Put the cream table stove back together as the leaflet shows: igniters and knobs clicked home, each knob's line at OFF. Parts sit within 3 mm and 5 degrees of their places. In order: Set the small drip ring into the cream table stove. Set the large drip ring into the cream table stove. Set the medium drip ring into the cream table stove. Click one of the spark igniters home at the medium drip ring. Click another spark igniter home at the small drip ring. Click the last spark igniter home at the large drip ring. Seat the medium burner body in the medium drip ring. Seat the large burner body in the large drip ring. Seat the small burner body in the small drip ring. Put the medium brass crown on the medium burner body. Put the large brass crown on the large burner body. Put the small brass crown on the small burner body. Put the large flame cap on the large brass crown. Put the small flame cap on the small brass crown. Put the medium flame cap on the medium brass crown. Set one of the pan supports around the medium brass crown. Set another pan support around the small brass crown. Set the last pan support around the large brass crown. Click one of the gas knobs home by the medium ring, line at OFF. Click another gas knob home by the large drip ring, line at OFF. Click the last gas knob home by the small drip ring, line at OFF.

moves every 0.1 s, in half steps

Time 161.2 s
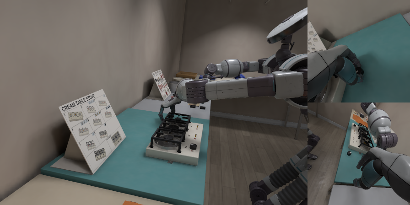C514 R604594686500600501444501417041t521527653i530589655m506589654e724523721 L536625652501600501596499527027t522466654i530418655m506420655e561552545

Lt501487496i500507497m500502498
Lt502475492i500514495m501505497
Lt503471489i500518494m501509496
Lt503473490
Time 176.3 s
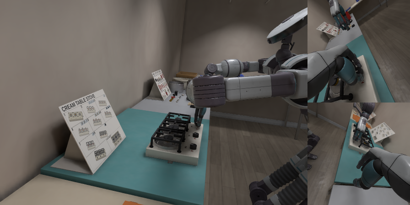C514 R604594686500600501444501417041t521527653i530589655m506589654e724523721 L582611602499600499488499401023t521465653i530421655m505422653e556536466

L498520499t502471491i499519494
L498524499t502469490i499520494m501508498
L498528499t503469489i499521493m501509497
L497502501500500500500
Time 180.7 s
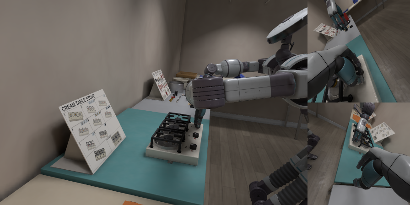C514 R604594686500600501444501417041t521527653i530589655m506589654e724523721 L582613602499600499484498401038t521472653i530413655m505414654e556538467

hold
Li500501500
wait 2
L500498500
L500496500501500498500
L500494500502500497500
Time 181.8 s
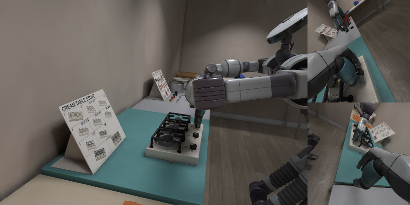C514 R604594686500600501444501417041t521527653i530589655m506589654e724523721 L582612602501600500484500401037t521471653i530414654m505413654e556538466

hold
L498500499t500497500i500502500m501502500
L497502501t500493500i500506500m501506500
Lt500490500i500509500m500509500
Lt500495500i500504500m500504500
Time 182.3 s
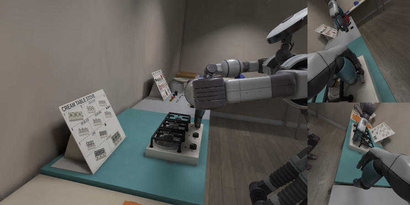C514 R604594686500600501444501417041t521527653i530589655m506589654e724523721 L582612602501600500484500401028t521467654i530418655m506418654e556538466

Lt500501500i500499500m500505500
L500502500t501493498i500505499m500501500
Lt502480494i500513496m500505498
Lt503469490i500520494m500508496
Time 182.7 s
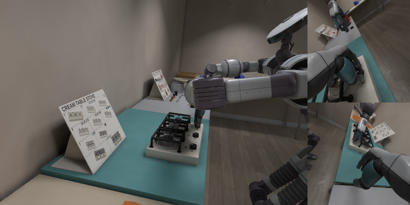C514 R604594686500600501444501417041t521527653i530589655m506589654e724523721 L582612602501600500484500401026t522466653i530419655m506420655e556538466

Lt502476493i499515495m500507497
Lt502476493i499515495
Lt502476493i499516495
Lt502475492
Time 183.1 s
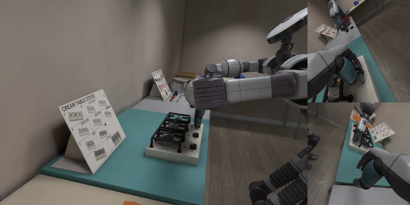C514 R604594686500600501444501417041t521527653i530589655m506589654e724523721 L582612602501600500484500401024t521465653i530420654m505421654e556538465

Lt502474492
L500502500t503473492i499517495m501507498
L499506502t503473491m501508497e499496502
L499512502t503471491i499519494
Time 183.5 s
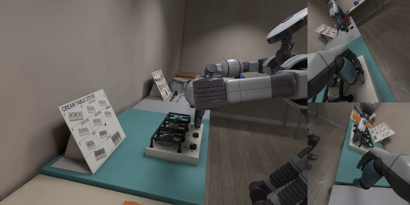C514 R604594686500600501444501417041t521527653i530589655m506589654e724523721 L582612602501600500484501401024t521465653i530420654m505421654e556538465

L499516502498500499500t504468489i499521493m501509496
L500520500
L500522500
L500526500
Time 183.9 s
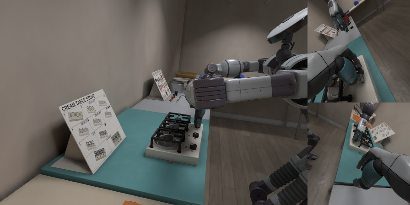C514 R604594686500600501444501417041t521527653i530589655m506589654e724522721 L582613602501600500484500401023t521465653i531421654m506422653e556538466

L499530502
L499500502500500500500
hold
L499502502
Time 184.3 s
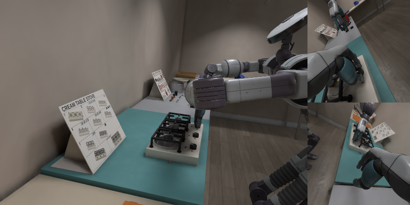C514 R604594686500600501444501417041t521527653i530589655m506589654e724523721 L582613602501600500484500401023t522466653i531422654m506422653e556538466

hold
hold
hold
L499496502
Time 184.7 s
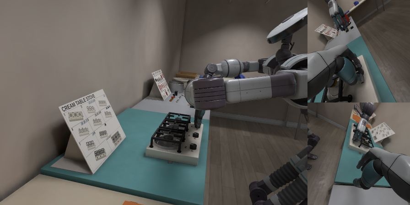C514 R604594686500600501444501417041t521527653i530589655m506589654e724523721 L582613602501600500484501401023t522466653i531422654m506422653e556538466

L500492500t503468489i498518493
hold
Lt503470490i499518494
Lm500508497
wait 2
L499496502t501485496i499509497m501504499
L499498502t500501500i499500500m501500500
Li500499500m500499500
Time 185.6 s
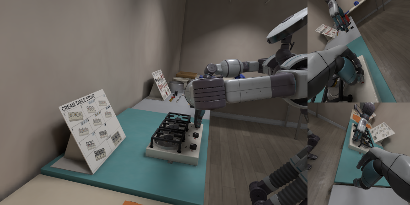C514 R604594686500600501444501417041t521527653i530589655m506589654e724522721 L582612602501600500484501401025t522467654i531420655m506421654e556538465

L500498500498500499500
Lt500499500i500499500m500499500
Lt500500499i500499500m500499500
L500496500t500504500i500495500m500495500
